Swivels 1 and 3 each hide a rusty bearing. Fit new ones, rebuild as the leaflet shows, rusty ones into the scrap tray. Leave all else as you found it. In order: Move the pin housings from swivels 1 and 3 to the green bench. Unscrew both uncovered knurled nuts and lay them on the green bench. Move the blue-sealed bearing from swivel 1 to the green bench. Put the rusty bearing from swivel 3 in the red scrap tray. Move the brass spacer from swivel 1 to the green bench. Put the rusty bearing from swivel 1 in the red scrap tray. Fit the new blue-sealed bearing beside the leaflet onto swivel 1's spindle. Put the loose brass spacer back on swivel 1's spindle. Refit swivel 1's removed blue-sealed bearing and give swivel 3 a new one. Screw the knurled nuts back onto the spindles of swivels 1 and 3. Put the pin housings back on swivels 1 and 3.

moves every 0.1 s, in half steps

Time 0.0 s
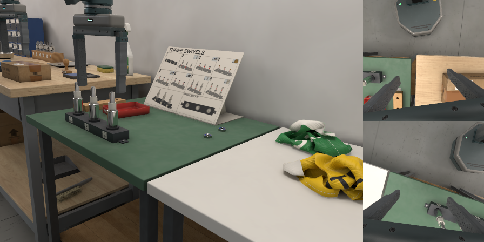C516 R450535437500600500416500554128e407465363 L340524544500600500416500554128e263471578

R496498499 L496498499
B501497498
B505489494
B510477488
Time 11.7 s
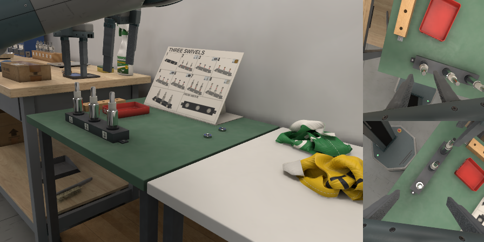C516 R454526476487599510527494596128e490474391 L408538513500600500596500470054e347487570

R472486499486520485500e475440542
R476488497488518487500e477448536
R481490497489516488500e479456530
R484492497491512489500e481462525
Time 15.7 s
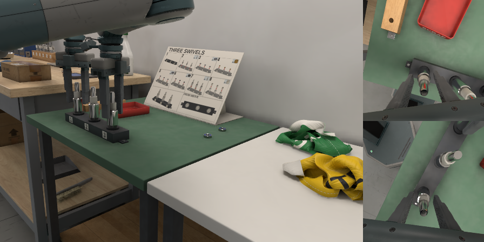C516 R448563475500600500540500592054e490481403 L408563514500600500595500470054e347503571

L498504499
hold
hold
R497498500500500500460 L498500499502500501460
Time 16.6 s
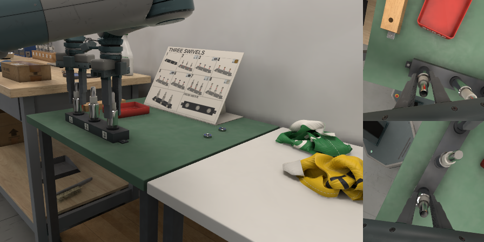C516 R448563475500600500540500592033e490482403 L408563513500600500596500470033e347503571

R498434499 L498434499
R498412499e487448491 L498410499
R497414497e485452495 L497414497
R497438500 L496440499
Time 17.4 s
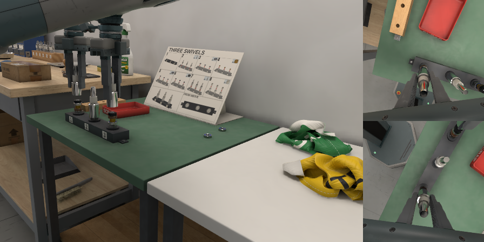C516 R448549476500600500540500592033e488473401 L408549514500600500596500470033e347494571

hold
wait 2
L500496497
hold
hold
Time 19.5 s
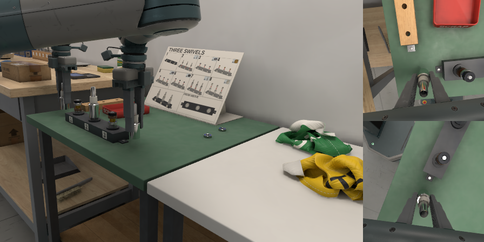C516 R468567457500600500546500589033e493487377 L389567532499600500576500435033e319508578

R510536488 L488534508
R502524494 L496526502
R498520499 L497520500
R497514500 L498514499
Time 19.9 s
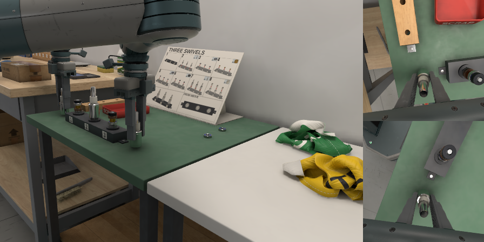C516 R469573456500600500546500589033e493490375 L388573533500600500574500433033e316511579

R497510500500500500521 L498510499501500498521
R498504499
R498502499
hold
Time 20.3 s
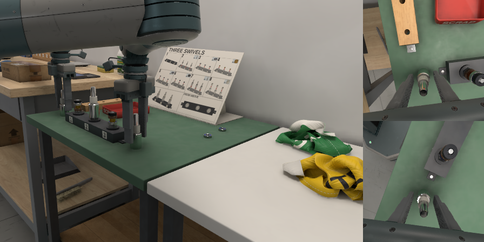C516 R469574456500600500546500589054e494491376 L388574533500600500574500433054e316512579

L498500499
hold
hold
R498476499 L498478499
R498454499 L498454499
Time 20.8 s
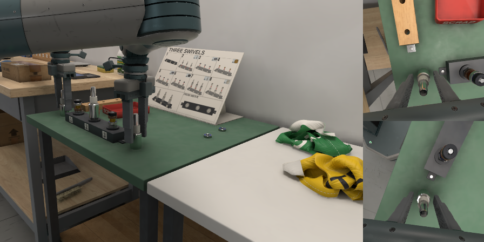C516 R469573456500600500546500589054e494491376 L388573533500600500574500433054e316512579

R498428499 L498428499
R498414499 L498414499
R498402499 L498402499
R496400502500500500482e489448501 L500400497499504502482
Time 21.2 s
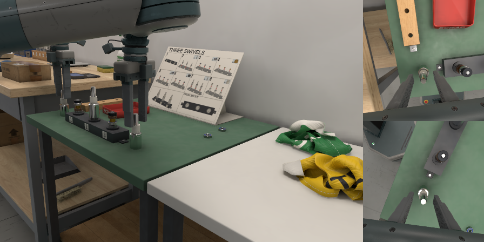C516 R469560456500600500546499589054e493485374 L388560533500600500574500433054e317506579

R484416512 L513418485500524500500
R466442526 L528442471502552501500e551466494
R445468548 L549470450502588501500e583482487
R427488566 L568488434502618501500e608496480
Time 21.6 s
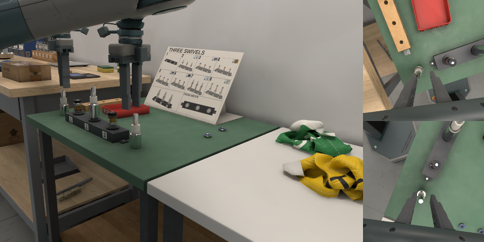C516 R464551460501600500546499589036e491478378 L392551529500600500551500414036e323500578

R415502577 L578502422499636502500e623508471
R411512579 L582512418500642500500
R420520568 L571520427500628500500
R436524556 L558526439498604499500
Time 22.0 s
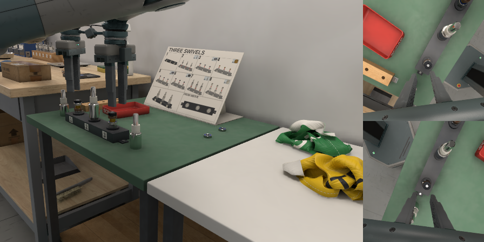C516 R452554472501600500546500589036e490476395 L405553517499600501482501402036e342501573

R459520536 L537520461498568499500
hold
hold
hold
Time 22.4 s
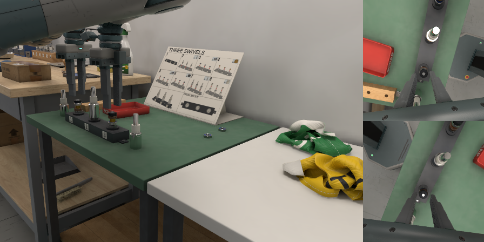C516 R448556475501600500546500589036e489476402 L408556514500600500461500408036e348504571

hold
hold
R498514499 L498516499
R497528497500502500500 L500530497500502500500
R497536497 L500538497
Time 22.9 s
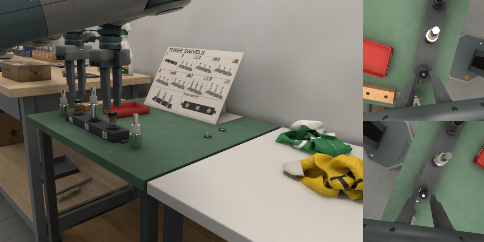C516 R448557475500600500546500589036e489477402 L408557513500600500461500408036e348505571

R498532499 L498532499500504500500
R498520499 L498520499
R498510499
hold
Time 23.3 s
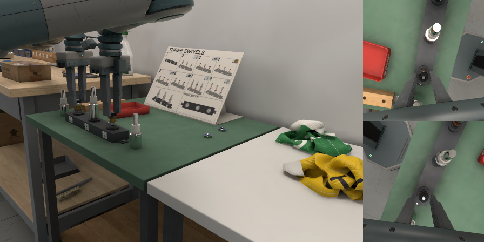C516 R448562475500600500547500588036e490480403 L408562513500600500459500409036e348508571

R498500499 L498500499
R498500499500500500464 L498500499501500498464
hold
hold
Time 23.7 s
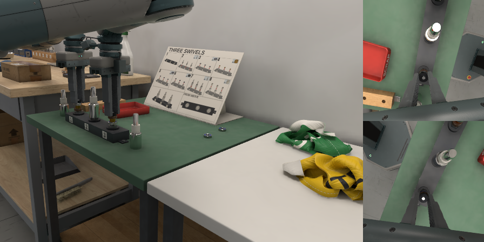C516 R448562475500600500547500588023e490480403 L408562513500600500459500409023e348508571

hold
hold
hold
R498498499500454500500e500504503 L498498499500452500500e496464502
R498498499500406500500 L498498499500404500500
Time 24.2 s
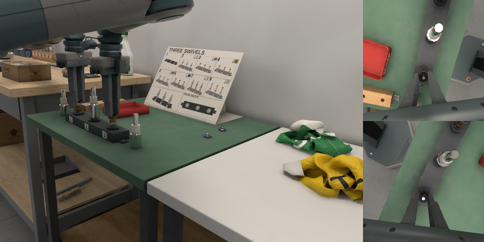C516 R448562475500600500544500590023e490480403 L408562513500600500462500407023e348507571

R498498499500364500500 L498498499500364500500e497458500
R498498499500348500500 L497498500500348500500
R498498499500342500500e504522501 L496498499500342500500
R498498499500340500500 L497498497500340500500
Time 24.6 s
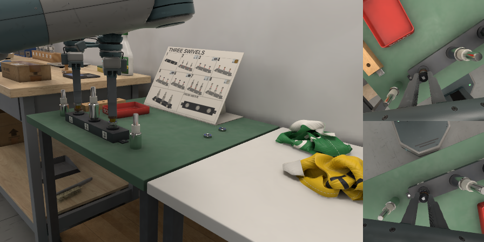C516 R448562475500600500461500592023e491483403 L408562513500600500545500411023e347502571

R498498499500340500500 L497498497500340500500
R497498500500340500500e503518503 L497498497499340502500
R497498500500340500500 L497498497499340502500
R497498500500340500500 L497498497499340502500e501490498
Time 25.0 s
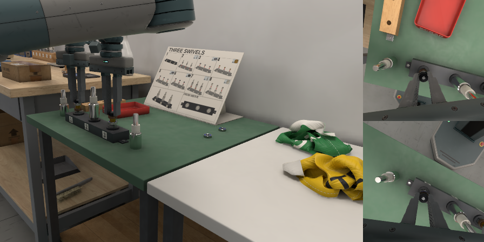C516 R448562475500600500405500531023e491486403 L408562513500600500597500476023e347500571

R496498499500340500500 L497498497500340500500
R497498497500340500500 L497498497500340500500
R497498497500340500500e503520500 L497498497500340500500e500486500
R497498497500340500500 L497498497499340502500
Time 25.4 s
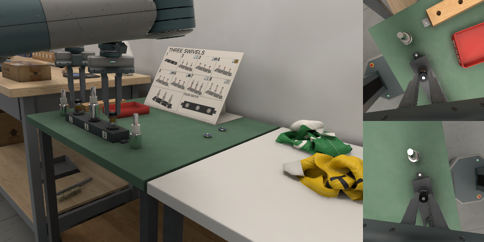C516 R448562475500600500414500449023e492488403 L408562513500600501582500557023e347498571

R497498497500340500500 L497498497499340502500
R497498497500340500500e502514501 L497498497497340500500
R497498497500340500500 L497498497500340500500
R497498497500340500500 L497498497500340500500e497484500
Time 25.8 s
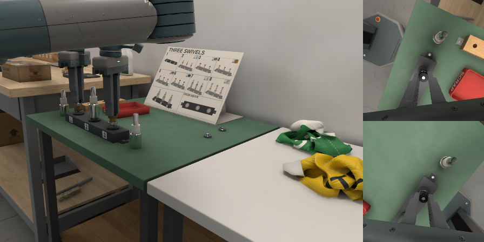C516 R448562475500600501482501402023e492491403 L408562513500600500511500599023e346496571

R497498497500340500500 L498498499499340502500
R497498497497340500500 L498498499497340500500
R497498497497340500500e501516508 L498498499498340499500
R498498499498340499500 L498498499500340500500
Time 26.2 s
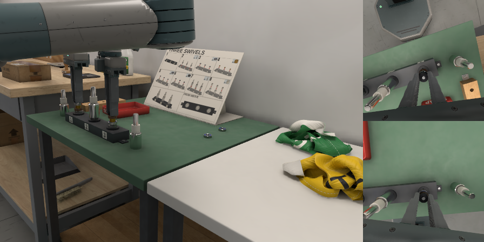C516 R448562475500600500562500422023e492493403 L408562513500600500432500573023e346494571

R498498499500340500500 L498498499500340500500
R498498499500340500500e502514501 L498498499500340500500e500484497
R498498499500344500500 L498498499500344500500
R498498499500378500500 L498498499500378500500
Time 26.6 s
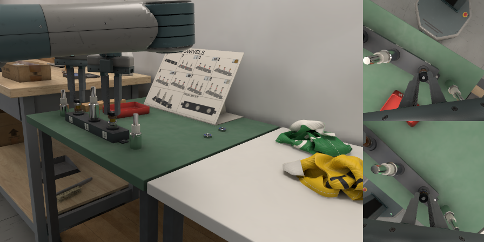C516 R448562475500600500599500485023e493495403 L408562513500600500400500508023e346491571

hold
R498498499500466500500 L498498499500466500500
hold
hold
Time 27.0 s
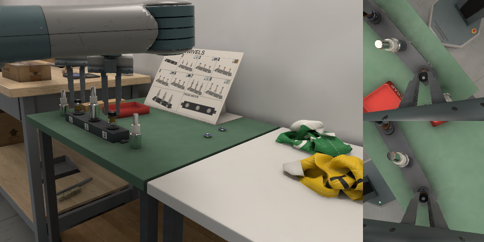C516 R448562475500600500598500517023e493496403 L408562513500600500403500476023e346490570

hold
R498498499500500500511 L498498499500500500511
hold
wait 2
R498500499500502500500 L498500499500504500500
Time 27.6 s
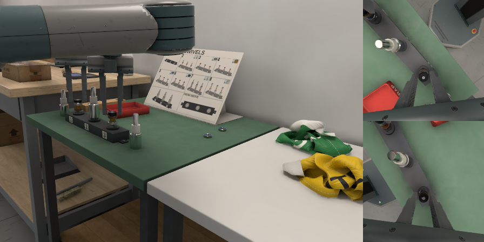C516 R448561475500600500598500518034e493496403 L408561513500600500403500475034e346490570

R498500499500538500500 L498500499500538500500
R498498499500584500500 L498500499500584500500
R498498499500626500500e497488503 L498498499500626500500
R497498500500648500500 L498498499500648500500
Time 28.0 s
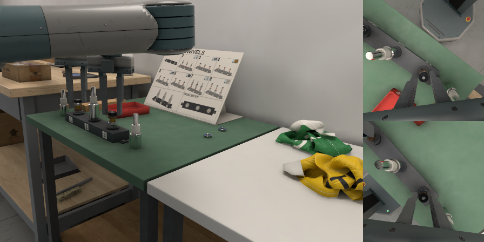C516 R448562475500600500599500485034e493496403 L408562513500600500400500508034e346491571

R497498500500656500500 L497498500500656500500e502514501
R497498500500658500500 L498498499498658499500
R498498499500660500500e497488503 L498498499498660499500
R498498499500660500500 L498498499500660500500
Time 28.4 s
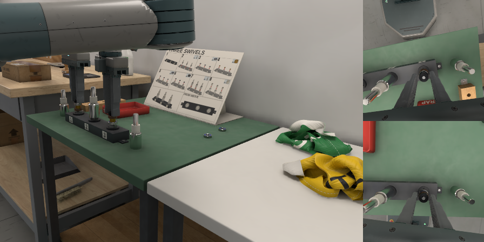C516 R448562475500600500564500423034e492493403 L408562513500600499431500573034e346494571

R498498499500660500500e498484499 L497498500501660498500
R498498499500660500500 L498498499501660498500
R498498499500660500500 L498498499500660500500e502512501
R498498499500660500500 L498500499500660500500
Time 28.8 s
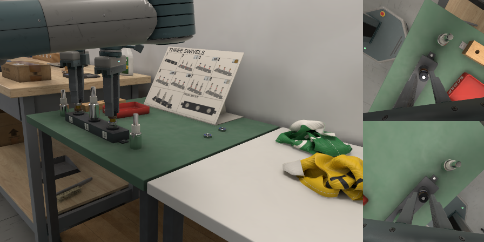C516 R448562475500600500473500404034e492491403 L408562513500600499520500598034e346496571

R498498499500660500500e498482499 L498500499500660500500
R498498499500660500500 L498500499500660500500
R498498499500660500500 L498498499501660498500
R497498497500660500500 L498498499501658498500
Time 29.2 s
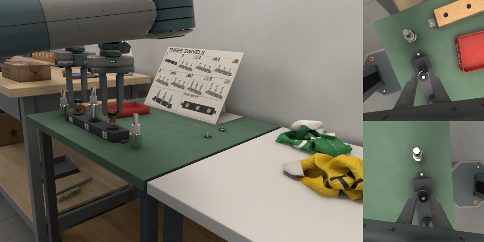C516 R448562475500600500410500457034e492488403 L408562513500600500587501549034e347498571

R498498499500660500500e497482500 L497498500500660500500
R497498500500660500500 L497498500500660500500e500510500
R497498500500660500500 L498498499500660500500
R498498499500660500500 L498498499500660500500
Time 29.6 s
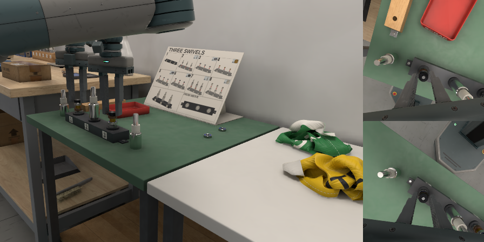C516 R448562475500600500409500540034e491485403 L408562513499600500594500466034e347500571

R498496499502658501500e497482500 L498498499500660500500
R498498499502658501500 L498498499500660500500
R498498499502660501500 L498498499500658500500
R498500499500660500500e497482500 L498500499498658499500
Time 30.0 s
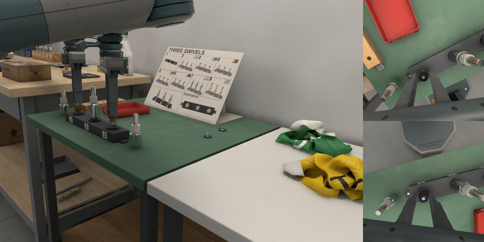C516 R448561475500600500460500592034e491483403 L408561513499600500546501411034e348502571

R498498499500660500500 L498498499498658499500
R498498499500630500500 L498498499500630500500
R498498499500584500500 L498498499500584500500
L498498499500542500500
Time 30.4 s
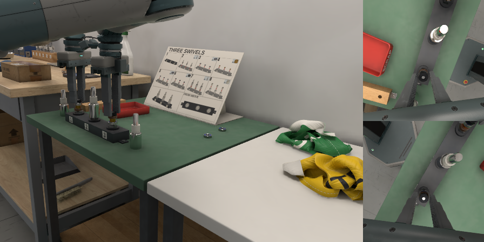C516 R448562475500600500542500591034e490480403 L408562513500600500465500406034e348504571

hold
hold
hold
R498498499500500500466 L498500499500500500466
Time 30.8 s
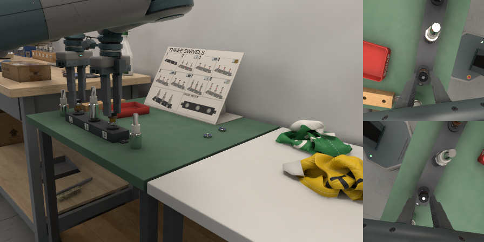C516 R448562475500600500547500588034e490480403 L408562513500600500459500409034e348504571

hold
hold
hold
hold
R498498499500470500500e499502504 L498500499501470498500e499492502
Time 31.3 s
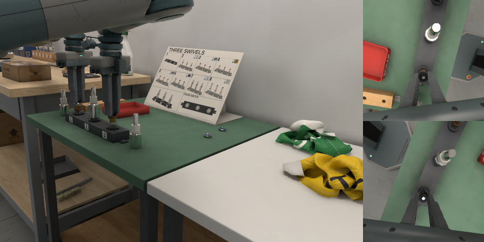C516 R448562475500600500547500588023e490480403 L408562513500600500459500409023e348504571

R498498499500424500500 L498498499501424498500
R498498499500382500500 L498498499501380498500
R498498499500356500500 L498498499500354500500
R498498499500346500500e504520501 L498498499500344500500
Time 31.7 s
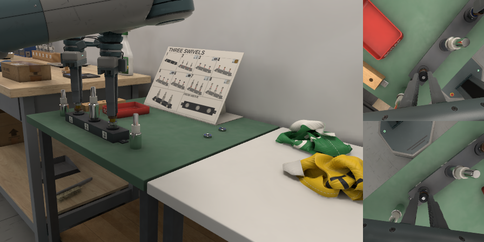C516 R448562475500600500490500599023e490482403 L408561513500600500517500402023e347502571

R497498500500342500500 L498498499500342500500
R497498500500340500500 L498498499500342500500e501490498
R497498500500340500500 L498498499500340500500
R497498497500340500500 L498498499500340500500
